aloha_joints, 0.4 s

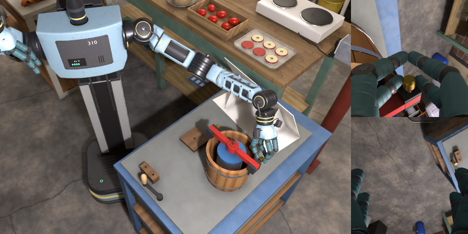R joints -23 146 65 83 -38 113 138, 372 -174 593, 0 0 -100, 0 100 0, 112, tips 19 -66 131, 19 66 131, -19 66 131, -19 -66 131. L joints 48 51 -8 46 -122 72 -6, 601 604 210, 56 -3 -83, 76 42 50, 0, tips 19 5 131, 19 -9 130, -19 -15 131, -19 14 131. Torso joints 767. Base. Camera 1142 152 1199, -62 13 -77, 20 98 0
[0.843, 0.894, -0.145, 0.800, -2.134, 1.254, -0.108, 0.00, 0.019, 0.005, 0.131, 0.019, -0.009, 0.130, -0.019, -0.015, 0.131, -0.019, 0.014, 0.131, -0.394, 2.556, 1.136, 1.450, -0.658, 1.971, 2.409, 1.00, 0.019, -0.066, 0.131, 0.019, 0.066, 0.131, -0.019, 0.066, 0.131, -0.019, -0.066, 0.131, 0.767, 0.000, 0.000, 0.000]

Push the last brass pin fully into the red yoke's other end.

[0.831, 0.883, -0.152, 0.838, -2.140, 1.253, -0.068, 0.00, 0.019, 0.002, 0.129, 0.019, -0.005, 0.129, -0.019, -0.010, 0.129, -0.019, 0.009, 0.129, -0.394, 2.556, 1.136, 1.450, -0.658, 1.971, 2.409, 1.00, 0.019, -0.066, 0.131, 0.019, 0.066, 0.131, -0.019, 0.066, 0.131, -0.019, -0.066, 0.131, 0.767, 0.000, 0.000, 0.000]
